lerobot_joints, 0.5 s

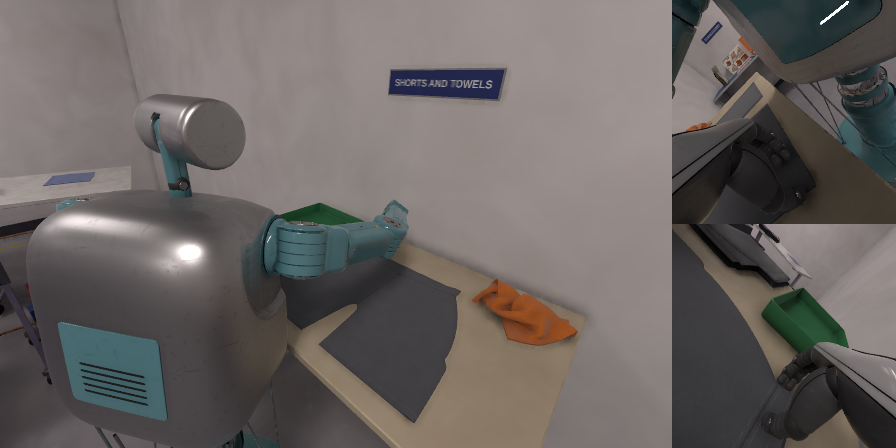R joints 80 34 -67 37 104 -64 -65, 656 -317 836, 0 0 -100, 56 83 0, 43, tips 15 18 124, 21 74 125, 4 76 125. L joints 80 26 -89 103 101 -62 -56, 362 4 835, 0 -1 -100, 57 82 -1, 40, tips 15 -20 124, 21 -75 125, 4 -76 125. Torso joints 254. Base. Camera -391 -396 1438, 89 17 -42, 20 -98 2
{"right_j1.pos": 79.6, "right_j2.pos": 34.0, "right_j3.pos": -66.5, "right_j4.pos": 37.0, "right_j5.pos": 103.7, "right_j6.pos": -64.4, "right_j7.pos": -64.9, "right_grip.pos": 44, "right_thumb_x.pos": 15.1, "right_thumb_y.pos": 17.6, "right_thumb_z.pos": 123.6, "right_index_x.pos": 21.2, "right_index_y.pos": 74.3, "right_index_z.pos": 125.0, "right_middle_x.pos": 4.2, "right_middle_y.pos": 76.0, "right_middle_z.pos": 124.9, "left_j1.pos": 79.7, "left_j2.pos": 26.3, "left_j3.pos": -88.8, "left_j4.pos": 103.1, "left_j5.pos": 100.9, "left_j6.pos": -62.5, "left_j7.pos": -56.0, "left_grip.pos": 42, "left_thumb_x.pos": 15.4, "left_thumb_y.pos": -20.2, "left_thumb_z.pos": 124.0, "left_index_x.pos": 21.2, "left_index_y.pos": -75.0, "left_index_z.pos": 125.2, "left_middle_x.pos": 4.3, "left_middle_y.pos": -75.8, "left_middle_z.pos": 124.9, "t1.pos": 254.2, "forward.pos": 0.0, "left.pos": 0.0, "turn_left.pos": 0.0}

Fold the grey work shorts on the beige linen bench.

{"right_j1.pos": 79.3, "right_j2.pos": 33.8, "right_j3.pos": -66.2, "right_j4.pos": 36.4, "right_j5.pos": 103.9, "right_j6.pos": -64.3, "right_j7.pos": -65.6, "right_grip.pos": 8, "right_thumb_x.pos": 16.3, "right_thumb_y.pos": 38.1, "right_thumb_z.pos": 121.1, "right_index_x.pos": 20.4, "right_index_y.pos": 59.8, "right_index_z.pos": 123.1, "right_middle_x.pos": 4.2, "right_middle_y.pos": 65.1, "right_middle_z.pos": 122.9, "left_j1.pos": 79.6, "left_j2.pos": 26.2, "left_j3.pos": -89.2, "left_j4.pos": 102.9, "left_j5.pos": 100.4, "left_j6.pos": -62.6, "left_j7.pos": -55.9, "left_grip.pos": 13, "left_thumb_x.pos": 15.8, "left_thumb_y.pos": -35.1, "left_thumb_z.pos": 122.1, "left_index_x.pos": 20.7, "left_index_y.pos": -61.0, "left_index_z.pos": 124.1, "left_middle_x.pos": 4.3, "left_middle_y.pos": -67.3, "left_middle_z.pos": 123.5, "t1.pos": 254.0, "forward.pos": -0.3, "left.pos": 0.0, "turn_left.pos": 0.0}
